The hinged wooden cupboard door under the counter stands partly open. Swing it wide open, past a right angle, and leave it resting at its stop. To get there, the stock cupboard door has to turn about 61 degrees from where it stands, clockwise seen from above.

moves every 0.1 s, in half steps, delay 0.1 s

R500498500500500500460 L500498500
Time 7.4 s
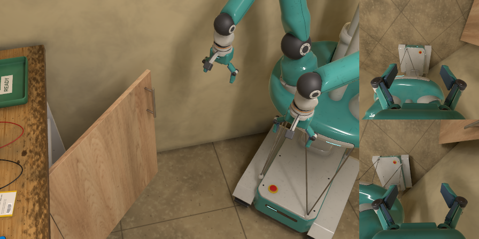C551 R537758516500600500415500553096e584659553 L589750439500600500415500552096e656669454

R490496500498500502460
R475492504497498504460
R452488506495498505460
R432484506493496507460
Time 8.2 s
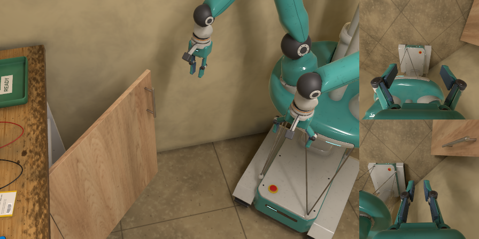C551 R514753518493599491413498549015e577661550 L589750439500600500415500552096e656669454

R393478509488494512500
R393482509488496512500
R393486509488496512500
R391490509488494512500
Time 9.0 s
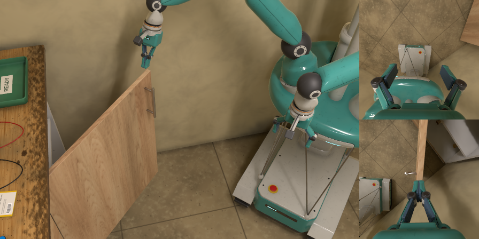C551 R467749522479594472410492542000e551677546 L589750439500600500415500552096e656669454

R428514505490496510500
R449512503493498507500
R471506501
R490500500
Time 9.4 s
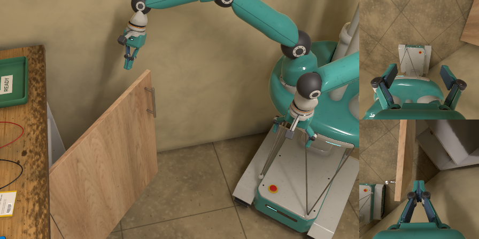C551 R453752523475591466409490540000e539690546 L589750439500600500415500552096e656669454

R498496500500500502500
hold
hold
R502498500
R502502500
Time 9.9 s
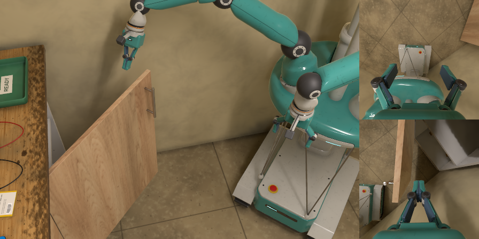C551 R452752523474590466409489540000e538691546 L589750439500600500415500552096e656669454

R502516500
R504532499
R507546495
R510550492
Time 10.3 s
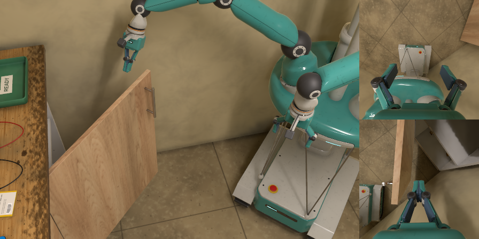C551 R452756523474590466409489540000e538691546 L589750439500600500415500552096e656669454

R518542489
R527528485
R534512480
R540502479
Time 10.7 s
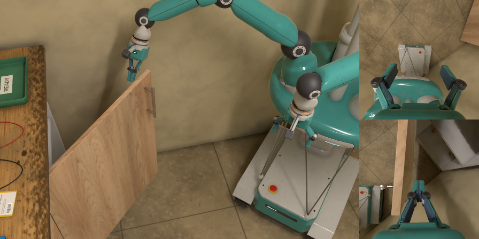C551 R456765520474590466409489540000e539690546 L589750439500600500415500552096e656669454

R547498476500498498500
R556498469498498498500
R564496461
R572496452498498498500
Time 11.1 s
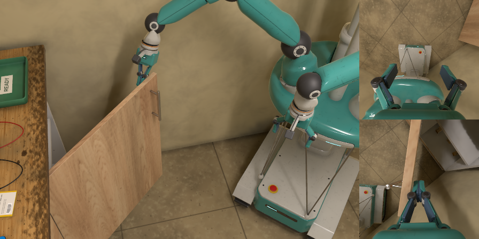C551 R468766513474590465409490540000e547680545 L589750439500600500415500552096e656669454

R579496445499498496500
R580498441499498496500
R576498436499496496500
R575498432
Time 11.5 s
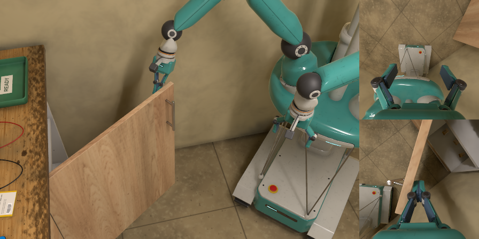C551 R482766503476590464408491539000e553674543 L589750439500600500415500552096e656669454

R571498429496498497500
R570496427497498495500
R564496424499496496500
R561498421498496498500
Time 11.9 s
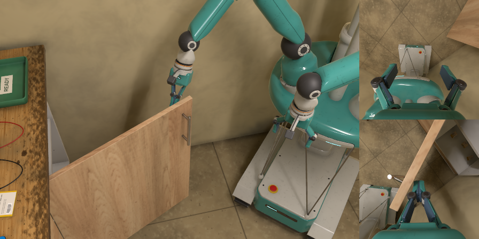C551 R498766487479590463408494538000e558670540 L589750439500600500415500552096e656669454

R559498419496498497500
R555498418497498495500
R551498418
R547498417498498498500
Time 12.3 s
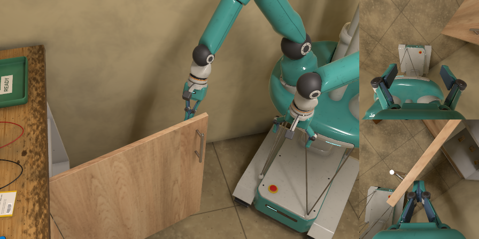C551 R510766470482590461407496536000e560669534 L589750439500600500415500552096e656669454

R541496418496498497500
R536496421497498495500
R534498425
R529498426498498498500
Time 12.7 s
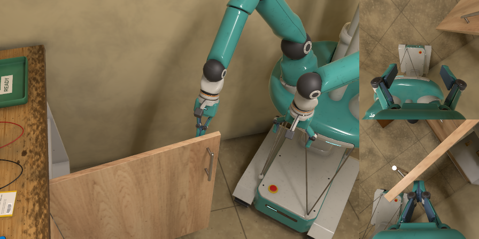C551 R519766452484590460406499535000e559671524 L589750439500600500415500552096e656669454

R525496429496498497500
R522496433496498497500
R520498434
R517498438498498500500
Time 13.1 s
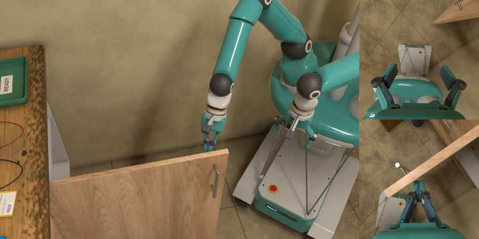C551 R525766436486590459406501534000e559674514 L589750439500600500415500552096e656669454

R514498442
R510496445498498498500
R509496447498498498500
R509498451
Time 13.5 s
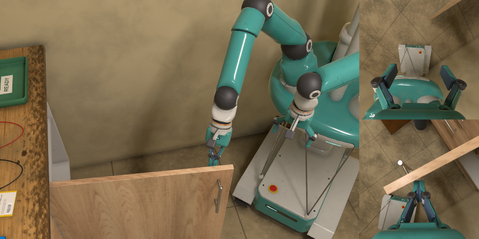C551 R528766423488590459405502532000e559678505 L589750439500600500415500552096e656669454

R508498453498498500500
R503496458
R503496462
R504498464498500498500
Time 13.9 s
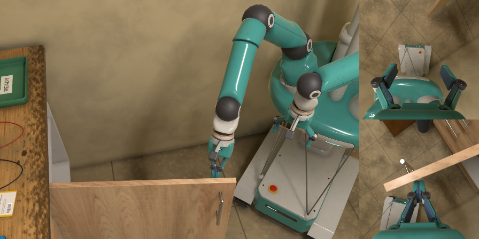C551 R529766412489590458405503531000e559682497 L589750439500600500415500552096e656669454

R504498468
R501496472
R500496476498498500500
R502496478
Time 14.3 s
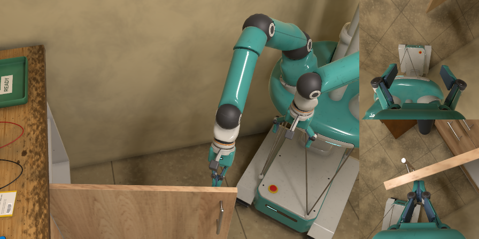C551 R529766405490590458405504531000e560686492 L589750439500600500415500552096e656669454

R501498482
R500496486
R501498492
hold
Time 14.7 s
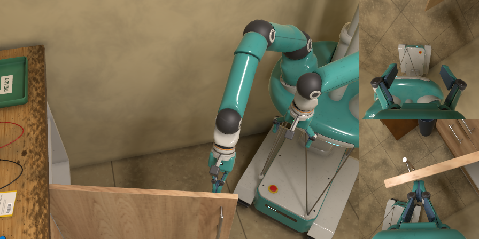C551 R529766401490590457405504530000e560689489 L589750439500600500415500552096e656669454

hold
R500496502
hold
R500496502
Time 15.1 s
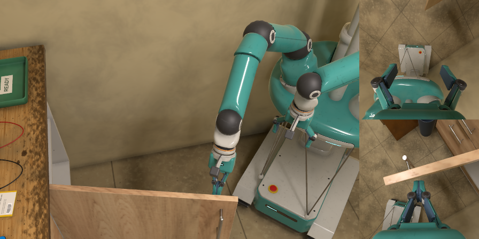C551 R529766400490590457405504530000e560689488 L589750439500600500415500552096e656669454

R500494502
R500494502
hold
hold
hold
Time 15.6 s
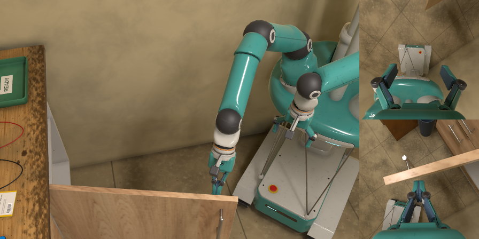C551 R529766400490590457405504530000e560689489 L589750439500600500415500552096e656669454

R501496496
R501496492
R502498488
R500498488
R500498490
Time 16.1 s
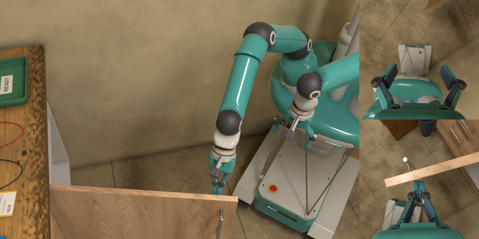C551 R529766399490590457405504530000e560690487 L589750439500600500415500552096e656669454

R500498490
R502496490
R502496488
R502496500
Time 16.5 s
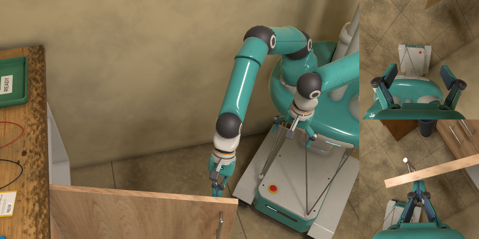C551 R529766397490590457405504530000e561692485 L589750439500600500415500552096e656669454

hold
hold
hold
hold
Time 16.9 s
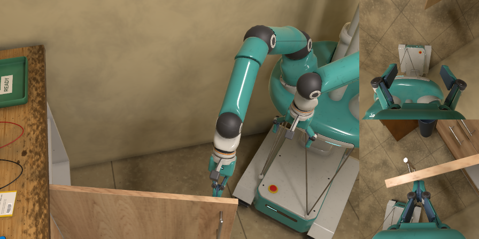C551 R529766397490590457405504530000e561691486 L589750439500600500415500552096e656669454

hold
R501492516
R502484533500500500540
R505472554500500500540
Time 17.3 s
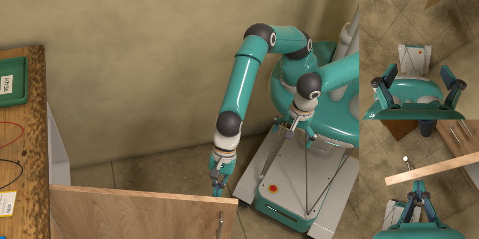C551 R529765399490590457405504530000e561690487 L589750439500600500415500552096e656669454

R506462570500500500540
R506448582500500500540
R507440587500500500540
R508442581500500500540
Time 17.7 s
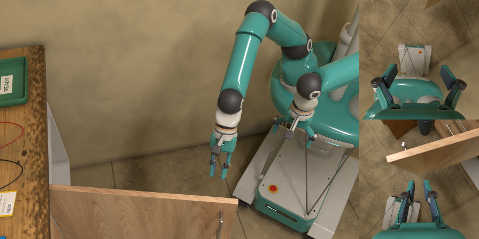C551 R531755417490589456405504530035e562676504 L589750439500600500415500552096e656669454

R505448572502500498540
R503460553502500498540
R502472537502500498533
R503486519
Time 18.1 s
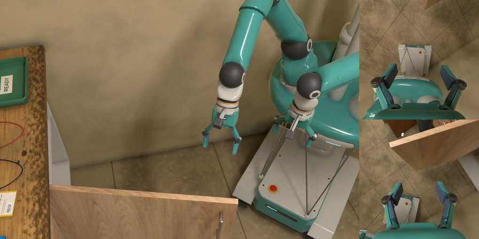C551 R532747428490589456405504531084e565670514 L589750439500600500415500552096e656669454

R501494506500500500500
hold
hold
hold
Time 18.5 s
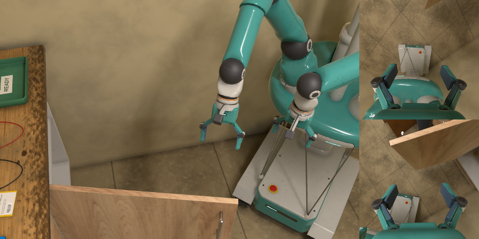C551 R532746429490589456405504531096e565668517 L589750439500600500415500552096e656669454

hold
R502498500
hold
R502498500
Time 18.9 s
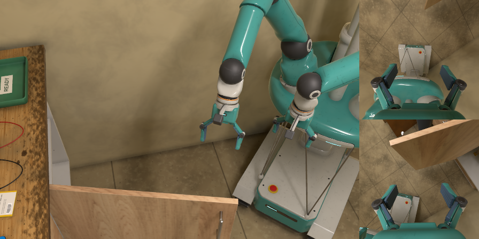C551 R532746429490590457405504531096e565669516 L589750439500600500415500552096e656669454

hold
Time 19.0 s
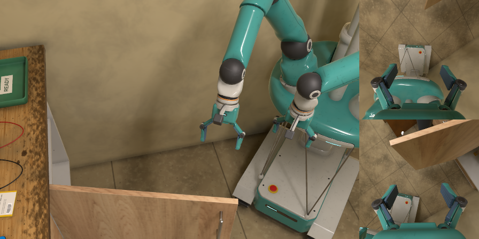C551 R532746429490590457405504531096e565669516 L589750439500600500415500552096e656669454

hold
hold
hold
hold
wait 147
done
